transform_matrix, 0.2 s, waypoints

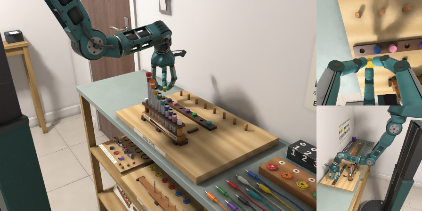R 521 -54 98, 1 0 -100, -81 -59 -1, 12, tips 0 -13 151, 14 8 152, -12 7 152. Base. Camera -360 -800 573, 67 60 -44, 65 -76 -5
matrix: 0.591 -0.807 0.008 0.521 -0.807 -0.591 -0.002 -0.054 0.007 -0.005 -1.000 0.098; gripper: 0.012; thumb: 0.000 -0.013 0.151; index: 0.014 0.008 0.152; middle: -0.012 0.007 0.152
base: 0.000 0.000 0.000

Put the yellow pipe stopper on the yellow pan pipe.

matrix: 0.514 -0.858 0.001 0.492 -0.858 -0.514 0.001 -0.086 -0.001 -0.002 -1.000 0.137; gripper: 0.030; thumb: 0.000 0.016 0.130; index: -0.024 -0.014 0.116; middle: 0.026 -0.015 0.116
